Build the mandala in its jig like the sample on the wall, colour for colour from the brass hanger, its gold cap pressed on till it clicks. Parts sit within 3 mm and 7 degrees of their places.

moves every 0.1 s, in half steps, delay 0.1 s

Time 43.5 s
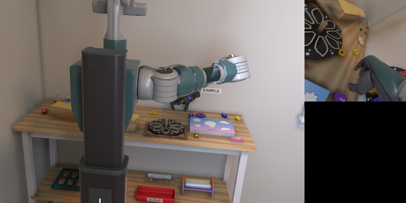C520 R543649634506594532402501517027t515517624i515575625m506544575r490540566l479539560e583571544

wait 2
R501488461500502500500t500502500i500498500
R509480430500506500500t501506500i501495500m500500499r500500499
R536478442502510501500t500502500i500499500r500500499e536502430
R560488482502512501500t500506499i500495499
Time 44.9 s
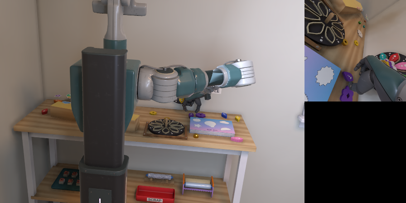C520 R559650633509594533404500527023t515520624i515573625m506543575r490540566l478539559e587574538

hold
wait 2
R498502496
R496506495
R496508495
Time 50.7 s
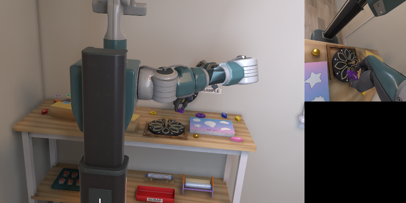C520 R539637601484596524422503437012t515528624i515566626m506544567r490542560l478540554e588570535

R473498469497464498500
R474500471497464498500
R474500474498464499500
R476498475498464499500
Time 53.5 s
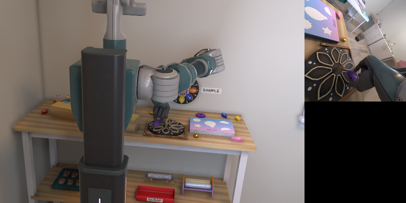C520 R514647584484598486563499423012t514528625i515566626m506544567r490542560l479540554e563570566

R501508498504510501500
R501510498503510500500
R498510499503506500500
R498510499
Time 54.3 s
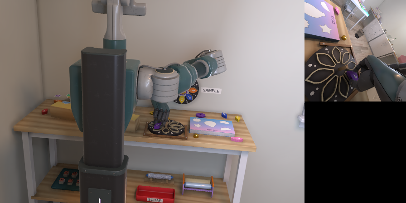C520 R515651585483598490558502419012t514528625i515566626m506544567r490542560l479540554e564571565

hold
R497502498496500505500
R498502499491500509500
R500504500489500512500
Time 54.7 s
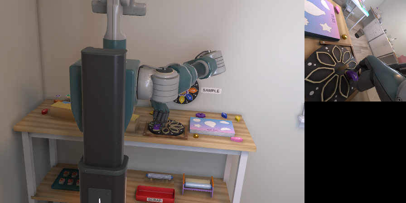C520 R514652585481598489558502419012t514528625i515566626m506544567r490542560l479540554e564572565

R502504501491500513500t501503499i500497499
R501502498494500508500t500501500i500499500
Rt500499500i500501500
R498500499t500499500i500502500
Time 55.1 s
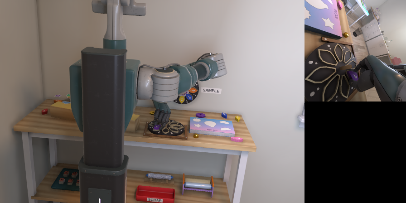C520 R514653585474595483558501419012t514528625i515566625m506544567r490542560l479540554e565574564

Rt500498500i500502500
Rt500497500i500503500
Rt500496500i500503500
Ri500502500
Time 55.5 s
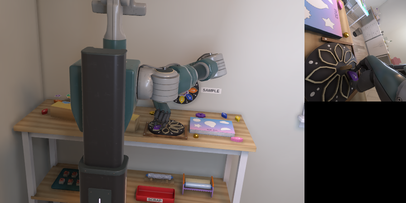C520 R514653585474595482558501419015t514526625i515569626m506544567r490542560l479540554e565574564

Rt500496500
Rt501496500
Rt501496500i500501500
Rt501496500
hold
Rt501496501
Ri500502501
R497498498
R497490498i500503501
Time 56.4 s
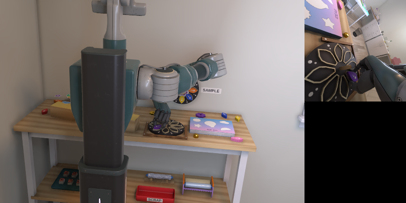C520 R514653585474595482558501419019t514522625i515569625m506544567r490542560l479540554e565574564

R498482499t501496500i500504500m500500501r500500501l500500501
R498470499t500500499i500501499m500500504r500499503l500499502
R500462500501498498500i500501499m500500505r500498503l501498503
R506462505502492497500i500501500m500500505r500498503
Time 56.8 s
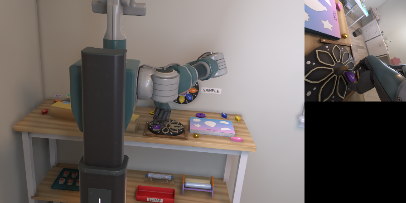C520 R514649585474595482558501419024t515519625i515573626m506544569r490542561l478540555e566572564

R517466510505484494500r500499503l500500502
R535464523507474490500m500500502l500500502e496468499
R553464533511468488500e496452495
R566474542511466488500e499454492
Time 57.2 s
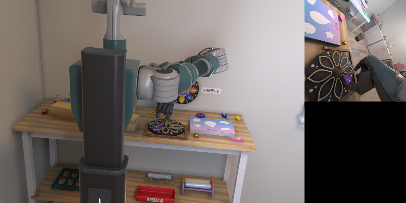C520 R519641588480596483567501426023t515520624i515574626m506543574r490540565l479539558e566567563

R575488547513466489500r500500501e507470487
R581496548513466489500
R581498548515466489500
R579500547516466492500
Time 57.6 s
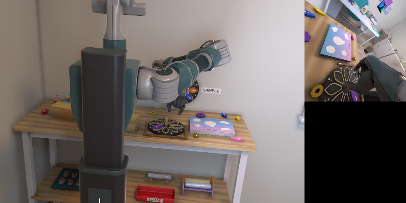C520 R536638598491599488584501445023t515520624i515574626m506543574r490540566l479539559e567560560

R578500549516466492500
R581500548517466493500
R581500548517466493500
R582500547516466494500
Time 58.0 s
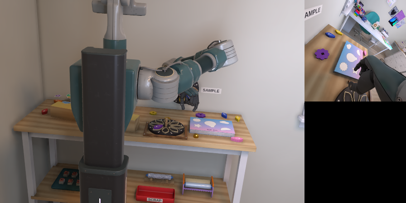C520 R553638609498600498595501468023t515520624i515574626m506543574r490540566l479539559e573559555

R581500548518466496500
R582500547518466498500e537520455
R582500547518466498500e540540455
R584506548520466500500e537542455
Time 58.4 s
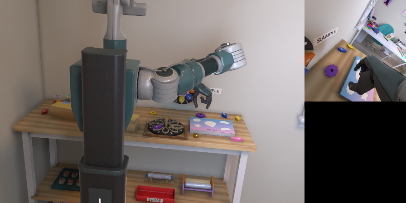C520 R572638620500600509600501493023t515520624i515574626m506543574r490540566l479539559e579561547

R584514548519466501500
R584526548519466501500
R582536547518466503500
R574544541518466506500
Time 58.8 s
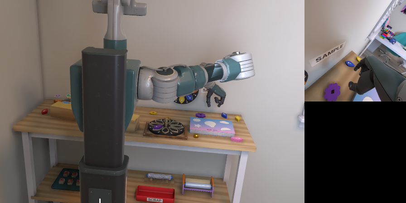C520 R587640630496598519599501516023t515520624i515574626m506543574r490540566l479539559e586568539

R563544536518468506500
R545534523515474503500
R526522511513480502500
R510510503
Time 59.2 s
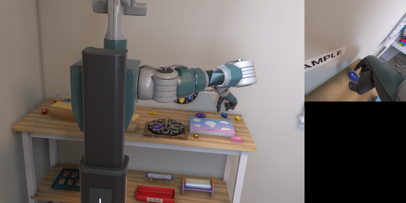C520 R603649640487595529591500541023t515520624i515574626m506543574r490540566l479539559e587574537

R503502500
hold
R497500498500500500500
R497498498
hold
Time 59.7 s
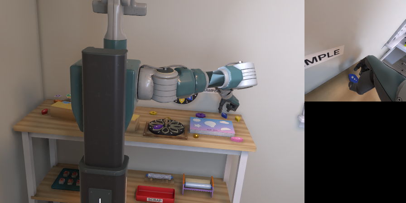C520 R605651641485594531589500545023t515520624i515574626m506543574r490540566l479539559e588575536

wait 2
R498500496
R499504494500498500500
R499508494
R498510496
R497510498
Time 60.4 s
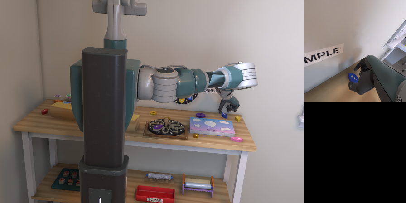C520 R605652640484594531589500546023t515520624i515574626m506543574r490540566l479539559e588575536

R497508498
R497508498
R497510498
R498510499
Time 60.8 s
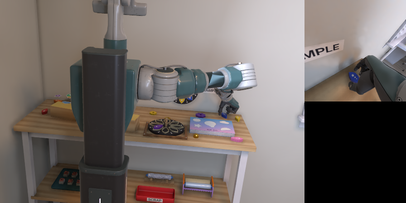C520 R605654640484594531589500546023t515520624i515574626m506543574r490540566l479539559e588576536

R498506499
R497504498
R497498498
hold
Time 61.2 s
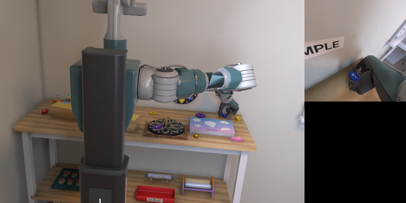C520 R605656640484594531589500546023t515520624i515573626m506543574r490540566l479539559e587577537

Ri499499499
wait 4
Rt500502500i500499500
Rt500504500i500496500
hold
Rt500504500
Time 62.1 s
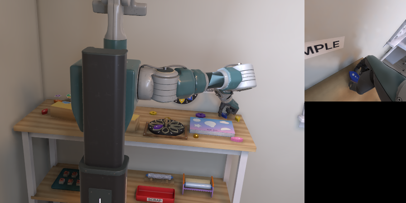C520 R605656640484594531589500546021t515522624i515572625m506543574r490540566l479539559e587577537

Rt500503500i500496500
Rt500503500
Rt500503500i500496500
Rt500503500i500496500
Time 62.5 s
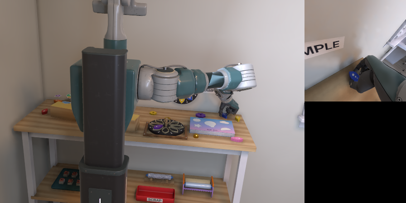C520 R605656640484594531589500546013t515527624i515567625m506543574r490540566l479539559e587577537

Rt500499500i500501500
Rt500503499i501497499m500500499r500500499l500501500
Rt500506498i501494498m500500497r500500497l500501498
Rl501500497
Rm500500497r500500497l501500497
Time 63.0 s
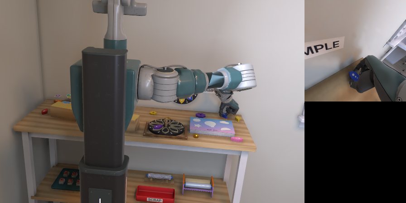C520 R605656640484594531589500546012t515528624i515566625m507544572r490540564l479539558e587577537

Rt501505499m500500497r500500497l501501498
Rm500500497r500500497l500500498
R498494496m500500497r500500497l500500498
R495484494500508500500m500500497r500500497l500500498
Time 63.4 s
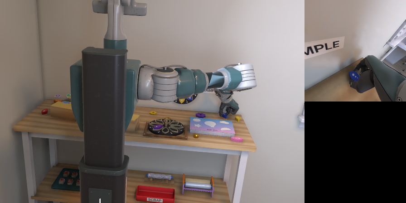C520 R605656640484594531589500546012t515528624i515566625m507544569r491540561l479540555e587577537

R487472491499518502500
R477458484497528500500m500500497r499501498l500501498
R469448478498536499500
R464448471498540499500
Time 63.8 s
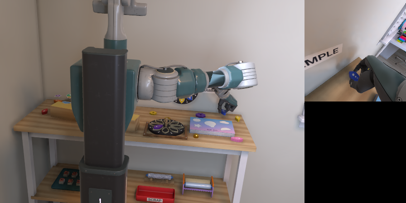C520 R602649638489594532595501531012t515528624i515566625m507544565r490540558l479540553e588575536

R459458468497540500500m500501499r500502499l500501499
R457474467497538500500
R457490467497538500500
R456498468497540500500
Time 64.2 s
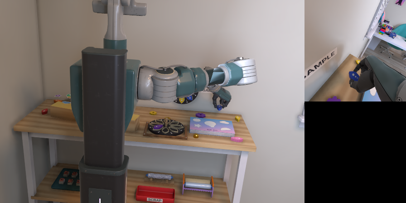C520 R594642631498594533600501503012t515528624i515566625m507544564r490542557l478541552e588571536

R456498468497540500500
R456498466497538500500e483496530
R457500467497538500500e482492529
R457500467497540500500e481496530
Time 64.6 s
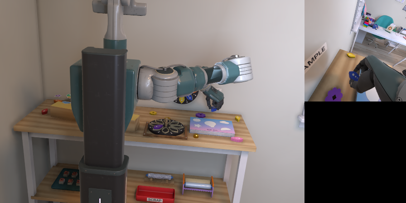C520 R587642625506595532597501477012t515528624i515566625m507545564r490542557l478541552e585571541

R458498470496540502500e483502527
R458498470496538502500
R458500470497538500500
R457500467497538500500
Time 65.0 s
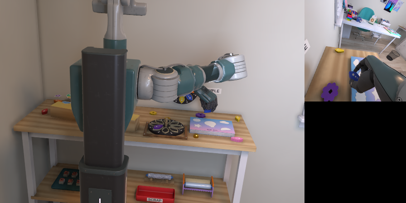C520 R577642618515595526585501447012t515528624i515566625m507545564r490542557l478541552e581570547

R459498468499538502500
R459498468499540502500e484504523
R459498468498540503500e481490523
R458498470498538503500e480482520
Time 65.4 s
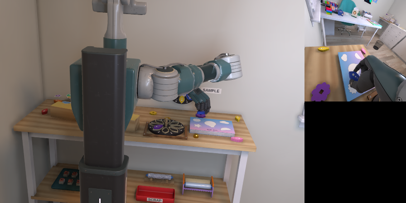C520 R569642611521596520565502424012t515528624i515566625m507545564r490542557l478541552e578571552

R458498470499538502500e483484517
R459496468499538502500e487494515
R459498468499540502500e490498510
R459500468499540502500e491494509
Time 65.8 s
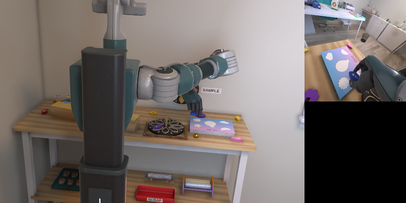C520 R560641604524596513541502409012t515528624i515566625m507545564r490542557l478541552e574568555

R461498469499538502500e493492507
R461496469499538502500e494494505
R459498468499540502500e500504500
R459498468500540503500
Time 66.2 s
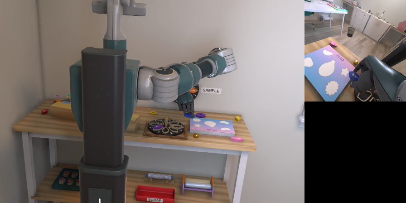C520 R552641597526596505513502401012t515528624i515566625m507545564r490542557l478541552e572567557

R461500469500538503500
R461500469500538503500
R459498468500538503500
R459500468500538503500
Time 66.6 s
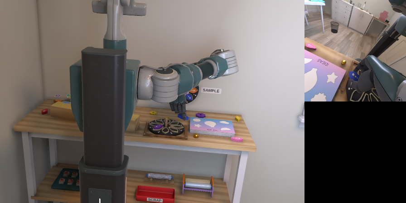C520 R543642590525597498484502401012t515528624i515566625m507545564r490542557l478541552e574568555

R461504469500540500500
R464512471500540500500
R470520476500538503500
R478520482500530503500
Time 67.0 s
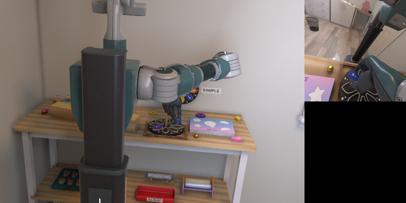C520 R535643584523597491456502410012t515528624i515566625m507545564r490542557l478541552e577570552

R487516488502522501500
R492508494502514501500
hold
R498500499500500500500
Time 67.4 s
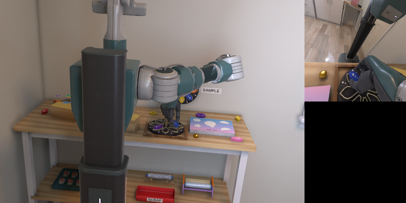C520 R533646582520597489443502418012t515528624i515566625m507545564r490542557l478541552e579572550

hold
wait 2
R497500498
R496506499502502501500
R496510499t499505499
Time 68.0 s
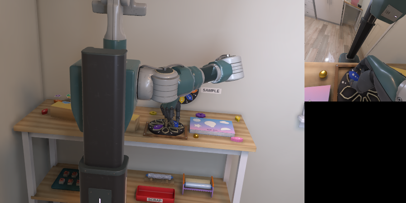C520 R533647582520597489444502417012t515528624i515566625m507545564r490542557l478541552e579572550

R497510500
R498510499
R498510499
R498510499
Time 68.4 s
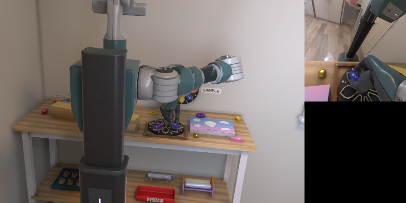C520 R533649582520597489443502418012t514528624i515566625m507545564r490542557l478541552e579573550

R497510498
R498508496
R500504497
R500502497
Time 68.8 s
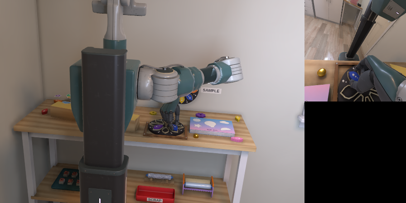C520 R533651582520597489443502418012t514528624i515566625m507545564r490542557l478541552e579574551

R500502497495502496500
R498502499491502491500t502505499
R496504502488500489500
R494504501487500491500t501503500i501497500
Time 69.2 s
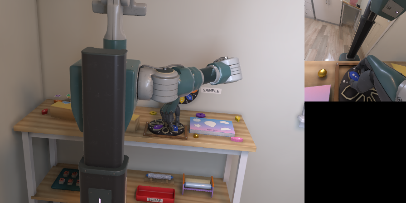C520 R533652582522596486442501418012t514528624i515566625m507545564r490542557l478541552e577575552

R497502500492500494500t499501500i500499500
Rt499499500i500501500
hold
R497498498
